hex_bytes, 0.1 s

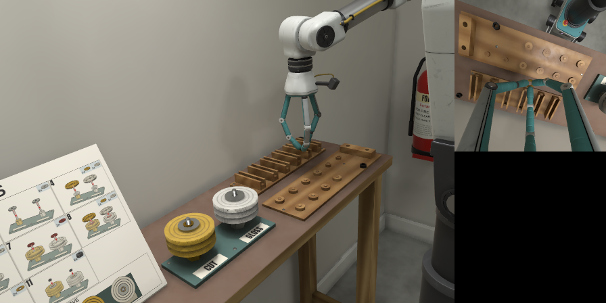R 158 422 974, 0 100 0, -83 0 -56, 8, tips 0 -10 199, 9 5 199, -8 5 200. Base. Camera 515, -4 39 92, 99 10 0

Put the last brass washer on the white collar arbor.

8389267BD8097FF789FFF800800800800800800800800800800800800
